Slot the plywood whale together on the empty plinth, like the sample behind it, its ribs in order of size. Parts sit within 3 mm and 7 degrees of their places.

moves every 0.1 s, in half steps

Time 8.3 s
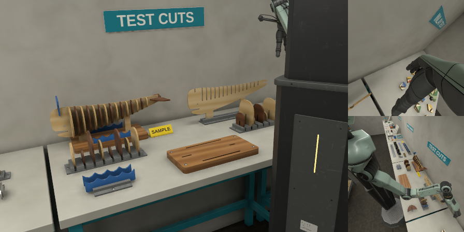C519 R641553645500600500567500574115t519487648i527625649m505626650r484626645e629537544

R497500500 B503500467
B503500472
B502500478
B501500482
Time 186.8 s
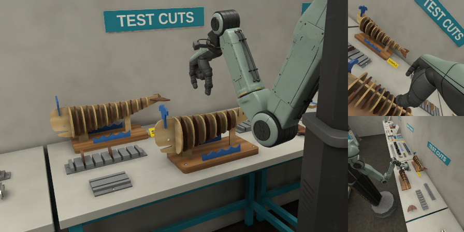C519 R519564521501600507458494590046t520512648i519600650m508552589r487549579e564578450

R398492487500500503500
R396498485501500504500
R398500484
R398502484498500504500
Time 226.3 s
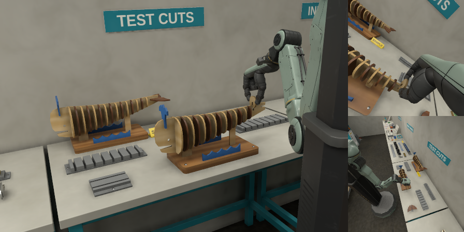C519 R573583536497600506459493591017t520531648i521580649m508554576r486551567e588583442

R500526500
R500522500
R500516500
R500510500
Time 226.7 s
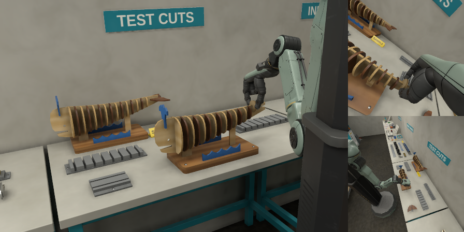C519 R573587536497600506459493591017t520531648i521580649m508554576r486551567e588584439

R500506500
hold
hold
R499518498505500491500
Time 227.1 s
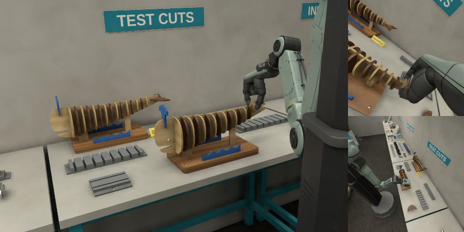C519 R573587536498600507459493591017t520531648i521580649m508554576r486551567e588584439

R497530497508500485500
R499526496505500488500
R499516498
R500512500
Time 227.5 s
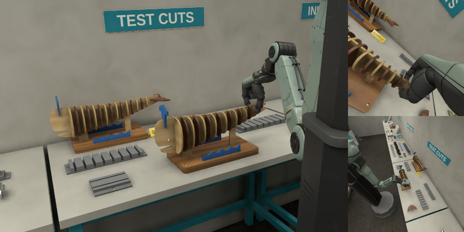C519 R573591536505599511459492591016t520531648i521580649m508554576r486551567e587585434

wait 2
R500506500t502517496i502482495m500500499r500501500
R500504500t501506499i501494499m500500499
R500502500t500499500i501500500m500500501r500499500
R500500500i500501500m500500501r500499500
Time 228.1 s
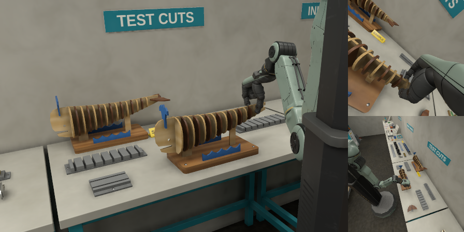C519 R573591536505599510459493591018t520530648i521581650m508554576r486551567e587585434

R500494500
R503484500t500499500i500501500
R519472507500502500500t500497500i500502500
R541468515500506500500t500493500i500507500m500499504r500499504
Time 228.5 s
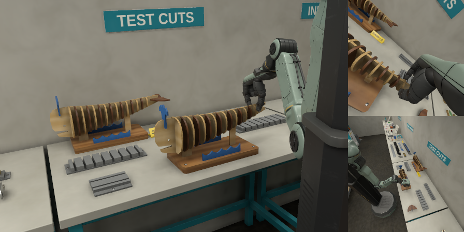C519 R575587536505599510459493591021t520529648i520583650m508554577r486550567e588584437

R566472523500514503500t500490500i499510500m500500507r500499506
R583484527498524504500t500489500i499512500m500500507r500499506
R584500529497532503500t500488501i500512500m500500507r500499507
R578516528497534503500t500490501i500509500m500499506r500499506
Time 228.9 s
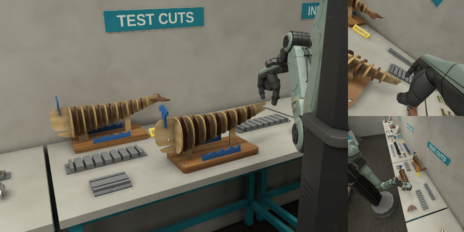C519 R592584542504600508475493597040t520516648i520597650m508553585r487549575e591583443

R570526527498536501500
R563532523498536501500r500500502
R559534521498534501500i500501500
R556538521498534501500r500500501
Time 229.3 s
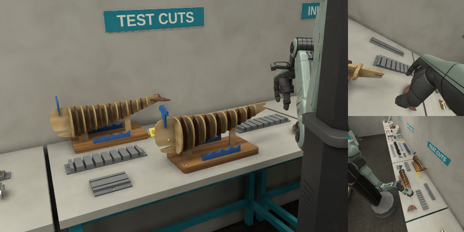C519 R606590547503600505502495600048t520509649i520602650m508552589r487548579e593582444

R554540520498536501500
R554542520498536501500
R554544520498534501500
R556548521498534501500
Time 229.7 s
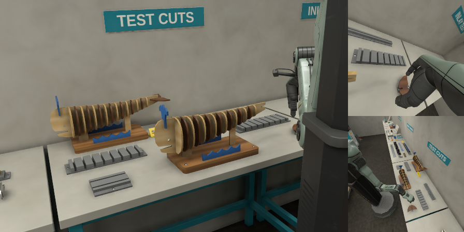C519 R619600551502600502528497596049t520509649i520602650m508552589r487548580e595582445

R562554521498534501500
R564558520498534501500
R556556513498528501500
R543548508500520500500
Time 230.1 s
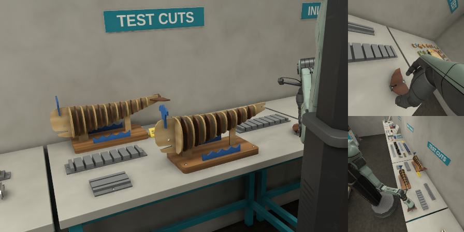C519 R632612555500600500550500586049t520509649i520602650m508552589r487548580e597581448

R525536502
R512524498500504497500
R506516498
R502510499500500500500
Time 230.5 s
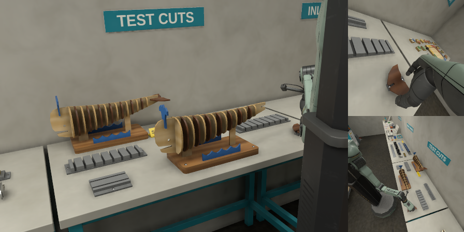C519 R636617555500600500555500584049t520509649i520602650m508552589r487548580e597581448

hold
hold
hold
R499518498t500503500i500496500
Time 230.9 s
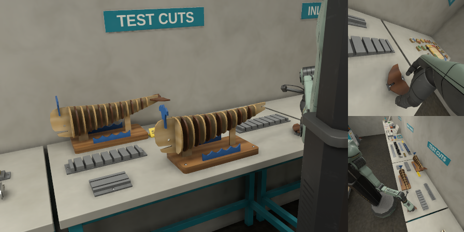C519 R636618555500600500555500584049t520510649i520602650m508552589r487548580e598581448

R500534497t500505500i500495500
R502532499i500495500
R500518500t500504500i500495500
R500508500t500504500i500495500
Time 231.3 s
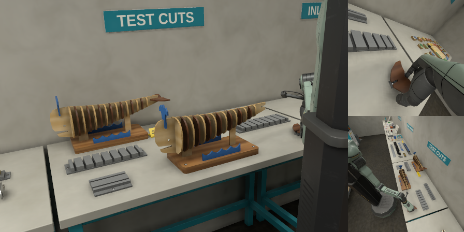C519 R636624555500600500555500584040t520515649i520596650m508552589r487548580e597581447

Rt500504500i499500500
Rt500504500i500501500
Rt500504500
Rt500504500
Rt500504500
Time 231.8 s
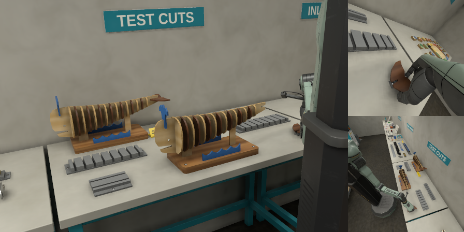C519 R636624555500600500555500584035t520521649i519597650m508552589r487548580e597581447

Rt500504500
Rt500504500
Rt500504500
Rt500504500
